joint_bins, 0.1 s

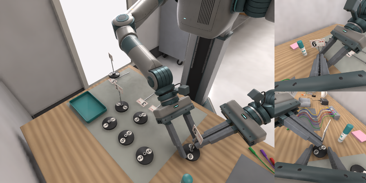R joints 78 -6 -95 68 -100 32 0, 655 343 19, 20 74 -65, 97 -26 0, 59. L joints 71 78 -93 117 -147 15 -133, 645 354 59, 76 -44 -47, -50 -87 0, 3. Torso joints 671. Camera 937 405 524, -48 -54 -69, -72 70 -4

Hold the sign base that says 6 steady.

128 128 128 128 128 128 128 98 126 127 129 127 126 127 129 0 128
